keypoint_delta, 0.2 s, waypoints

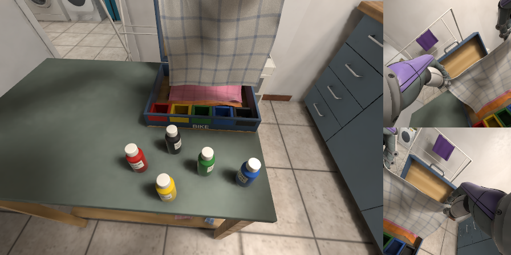R 149 43 372, 1 98 21, 3 -21 98, 0, tips 15 48 123, 21 62 125, 4 62 125, -12 56 121. L -50 43 391, 3 98 21, -14 21 -97, 0, tips 15 -49 124, 21 -60 126, 4 -59 125, -12 -52 120. Base. Head 5 52. Camera 395, 0 79 62, 100 0 0

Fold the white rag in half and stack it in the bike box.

R499502500t501512495i500491497m500497499 L499502500t502484493i499512496m500504498r500500500 B500500500 E501500
